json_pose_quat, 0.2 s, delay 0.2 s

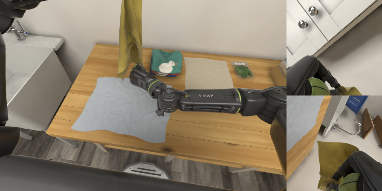R 512 79 1004, 98 7 -21, -8 100 0, 0, tips 15 39 125, 17 51 126, 6 43 65, -10 40 58, -21 40 53. L 506 108 1313, 64 18 -75, -71 -22 -66, 0, tips 14 -37 125, 18 -50 125, 7 -45 64, -10 -43 57, -22 -42 51. Base. Head 8 56. Camera 94 10 1426, 55 8 -83, 14 -99 0
{"right": {"position": [0.512, 0.079, 1.004], "rotation": [0.629, -0.028, 0.776, 0.025], "gripper": 0.000, "thumb": [0.015, 0.039, 0.125], "index": [0.017, 0.051, 0.126], "middle": [0.006, 0.043, 0.065], "ring": [-0.010, 0.040, 0.058], "little": [-0.021, 0.040, 0.053]}, "left": {"position": [0.506, 0.108, 1.313], "rotation": [0.281, -0.752, 0.556, -0.216], "gripper": 0.000, "thumb": [0.014, -0.037, 0.125], "index": [0.018, -0.050, 0.125], "middle": [0.007, -0.045, 0.064], "ring": [-0.010, -0.043, 0.057], "little": [-0.022, -0.042, 0.051]}, "base": [0.000, 0.000, 0.000], "head": [0.141, 0.977]}

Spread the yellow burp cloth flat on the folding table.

{"right": {"thumb": [0.017, 0.061, 0.117], "index": [0.020, 0.033, 0.118], "middle": [0.006, 0.044, 0.063], "ring": [-0.011, 0.042, 0.056], "little": [-0.021, 0.042, 0.051]}, "left": {"position": [0.505, 0.108, 1.313], "thumb": [0.016, -0.050, 0.121], "index": [0.019, -0.039, 0.121], "middle": [0.007, -0.045, 0.063], "little": [-0.021, -0.041, 0.051]}, "head": [0.139, 0.976]}
